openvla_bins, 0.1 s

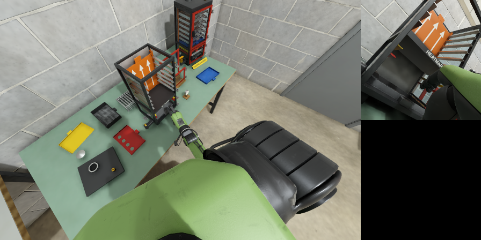R -57 -30 791, -35 -29 89, -32 -86 -40, 81, tips 16 9 127, 24 103 125, 6 106 125, -10 40 66. Base. Head -28 61. Camera 1444, 0 -48 -88

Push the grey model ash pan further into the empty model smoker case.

128 128 128 128 128 128 255 129 127 127 128 128 128 128 128 128 128 128 128 128 128 128 117 110
